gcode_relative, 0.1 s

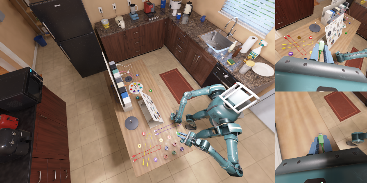R 476 -58 16, 11 -66 -74, -99 -17 1, 17. L 516 285 403, 69 -45 -56, -54 -84 1, 17. Base. Camera 782 535 1508, 10 -53 -84, -100 -6 -8

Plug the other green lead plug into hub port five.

T1 G91 G1 X0.0 Y0.0 Z0.0 A0.0 B0.0 C0.0 S0.0
T2 G91 G1 X0.0 Y0.0 Z0.0 A0.0 B0.0 C0.0 S0.0
